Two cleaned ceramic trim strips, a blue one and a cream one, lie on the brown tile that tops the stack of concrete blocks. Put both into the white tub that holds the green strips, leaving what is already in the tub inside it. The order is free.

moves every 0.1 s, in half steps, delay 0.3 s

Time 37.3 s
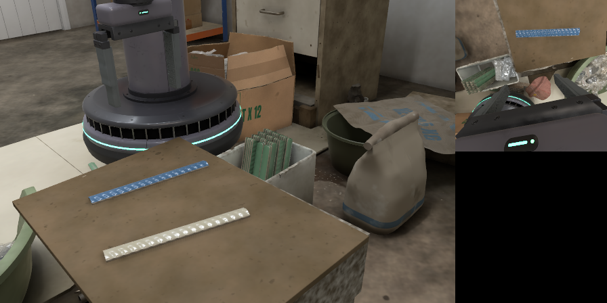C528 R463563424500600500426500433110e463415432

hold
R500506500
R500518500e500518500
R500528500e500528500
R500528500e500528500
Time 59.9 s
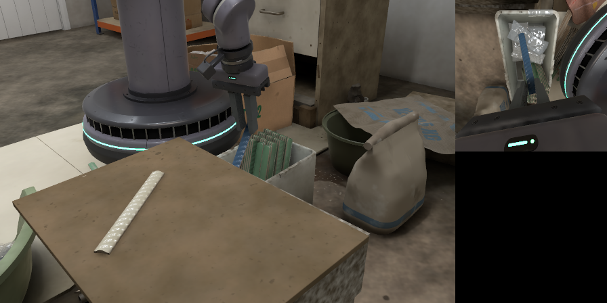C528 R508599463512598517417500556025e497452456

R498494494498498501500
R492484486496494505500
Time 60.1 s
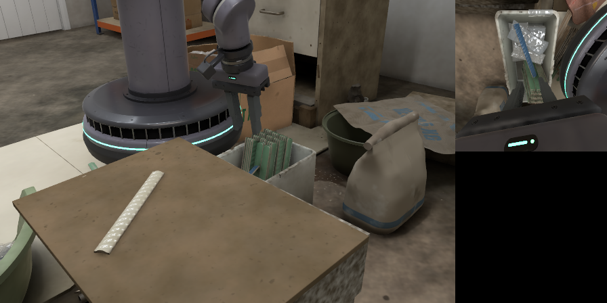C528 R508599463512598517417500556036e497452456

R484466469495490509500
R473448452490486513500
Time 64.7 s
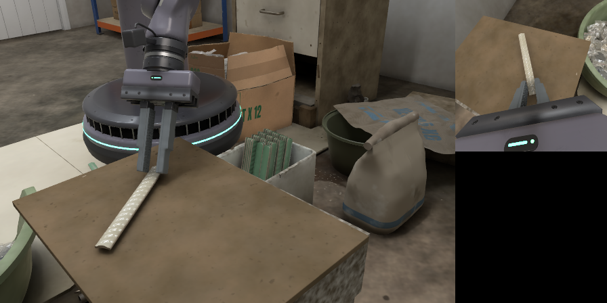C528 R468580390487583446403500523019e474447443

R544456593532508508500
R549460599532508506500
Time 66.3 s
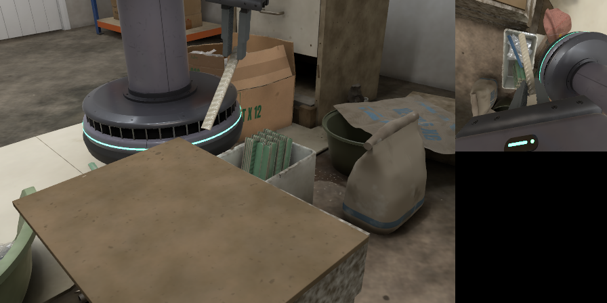C528 R502560466494598518410487542019e510411449

R516598495493526488500
R511590494493518490500
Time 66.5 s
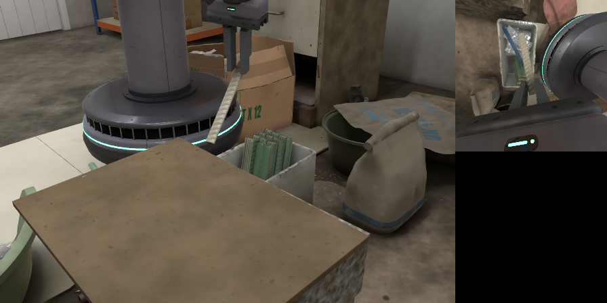C528 R504570469501598521414491550019e509421449

R506576498495510494500
R504564499
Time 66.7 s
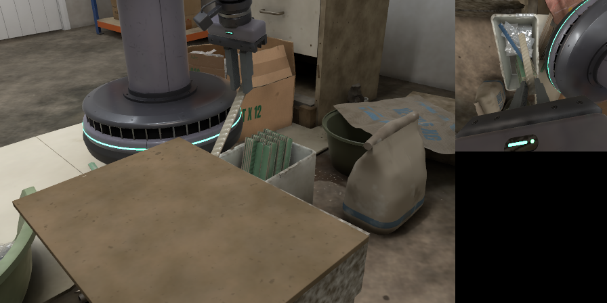C528 R506581470508598519420495559019e506432450

R504548502
R504528502
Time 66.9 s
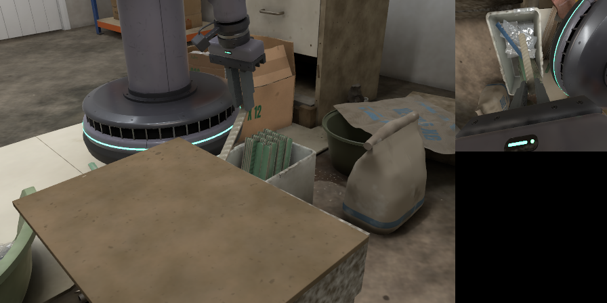C528 R507590470512598517423498564019e503441453

R504514499
hold
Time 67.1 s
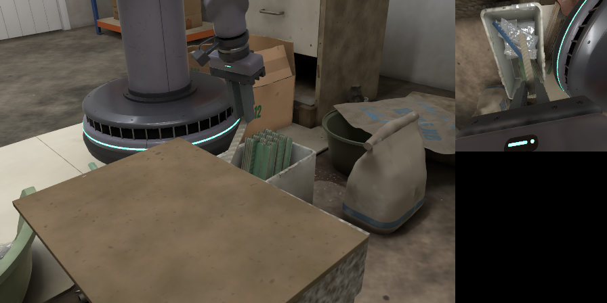C528 R507596470513598516423499564019e501448456

hold
hold
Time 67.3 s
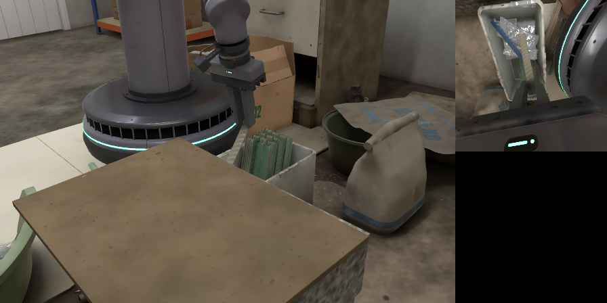C528 R507598470513598516423499564019e500452458

R500500500500500500540
hold
hold
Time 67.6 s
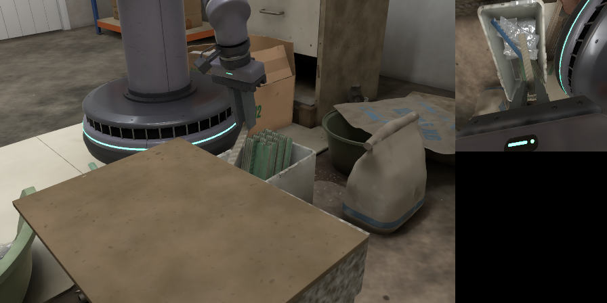C528 R508599470513598516424500564019e500452458

hold
hold
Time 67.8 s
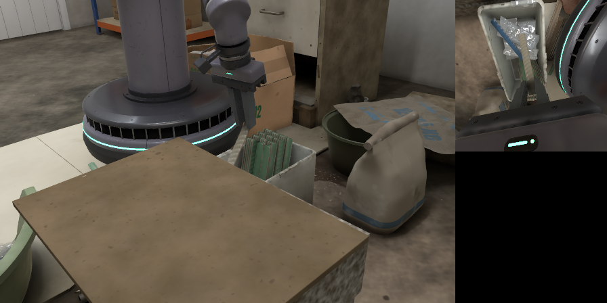C528 R508599470513598516424500564019e500452458

hold
R500494500
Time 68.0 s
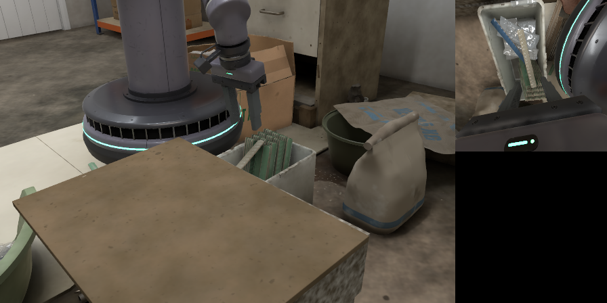C528 R508599470513598516424500564058e500452458

R500484500
R500462500
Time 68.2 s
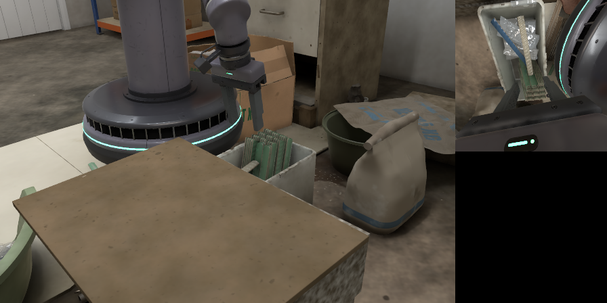C528 R508599470513598516424500564059e500452458

R500436503
R501418502
